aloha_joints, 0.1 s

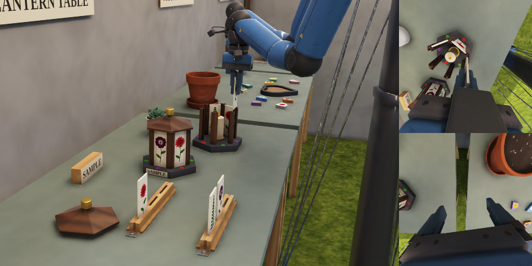R joints 40 11 103 0 -110 135, 408 -490 215, 5 -4 -100, 9 -99 5, 94. L joints -52 17 92 0 -109 -46, 358 -144 200, 0 0 -100, -99 14 0, 7. Torso joints 845. Base. Camera 279 1402 538, 12 -94 -30, -99 -14 4
[-0.912, 0.297, 1.613, 0.000, -1.906, -0.798, 0.08, 0.697, 0.198, 1.799, 0.001, -1.929, 2.353, 1.00, 0.845, 0.000, 0.000, 0.000]

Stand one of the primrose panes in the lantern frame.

[-0.912, 0.290, 1.584, 0.000, -1.870, -0.798, 0.00, 0.697, 0.199, 1.798, 0.001, -1.928, 2.353, 1.00, 0.845, 0.000, 0.000, 0.000]
